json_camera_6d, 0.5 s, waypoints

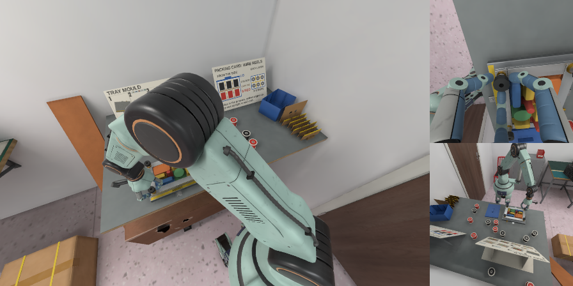R -284 207 639, 1 61 79, 23 -77 60, 33, tips 0 -24 146, 21 12 146, -21 13 146. Base. Head -25 52. Camera 1521, 0 -62 -79
{"arm": {"position": [-0.284, 0.207, 0.639], "rotation": [-0.972, -0.179, 0.150, 0.233, -0.768, 0.596], "gripper": 0.033, "thumb": [0.000, -0.024, 0.146], "index": [0.021, 0.012, 0.146], "middle": [-0.021, 0.013, 0.146]}, "base": [0.000, 0.000, 0.000], "head": [-0.435, 0.907]}

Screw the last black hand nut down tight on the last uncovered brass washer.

{"arm": {"position": [-0.284, 0.207, 0.639], "rotation": [-0.604, 0.632, -0.486, -0.797, -0.472, 0.376], "gripper": 0.035, "thumb": [0.000, -0.025, 0.147], "index": [0.022, 0.013, 0.147], "middle": [-0.022, 0.013, 0.147]}, "base": [0.000, 0.000, 0.000], "head": [-0.436, 0.905]}
